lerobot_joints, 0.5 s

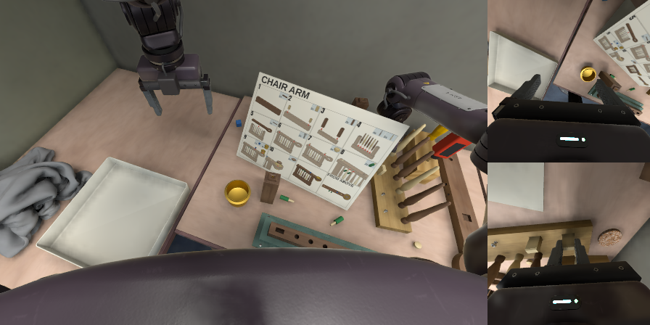R joints 76 48 -101 49 -73 -13 18, 526 -527 54, -8 -33 -94, 97 -25 1, 23. L joints 129 26 -119 99 -75 33 158, 489 122 334, 0 0 -100, 0 -100 0, 110. Torso joints 809. Base. Camera 125 -5 684, 51 -2 -86, -4 -100 0
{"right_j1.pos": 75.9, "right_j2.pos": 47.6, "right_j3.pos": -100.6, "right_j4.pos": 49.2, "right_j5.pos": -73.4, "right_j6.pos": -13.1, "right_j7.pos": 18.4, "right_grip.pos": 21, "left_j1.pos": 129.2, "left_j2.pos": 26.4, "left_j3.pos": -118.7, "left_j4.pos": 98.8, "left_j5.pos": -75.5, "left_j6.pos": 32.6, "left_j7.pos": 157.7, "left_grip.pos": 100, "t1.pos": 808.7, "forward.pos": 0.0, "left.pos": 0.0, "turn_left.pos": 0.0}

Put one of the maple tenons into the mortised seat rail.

{"right_j1.pos": 83.6, "right_j2.pos": 55.1, "right_j3.pos": -103.0, "right_j4.pos": 62.1, "right_j5.pos": -75.9, "right_j6.pos": -15.0, "right_j7.pos": 16.8, "right_grip.pos": 0, "left_j1.pos": 129.5, "left_j2.pos": 26.4, "left_j3.pos": -118.6, "left_j4.pos": 98.8, "left_j5.pos": -75.7, "left_j6.pos": 32.8, "left_j7.pos": 157.7, "left_grip.pos": 100, "t1.pos": 806.8, "forward.pos": 0.0, "left.pos": 0.1, "turn_left.pos": 0.0}
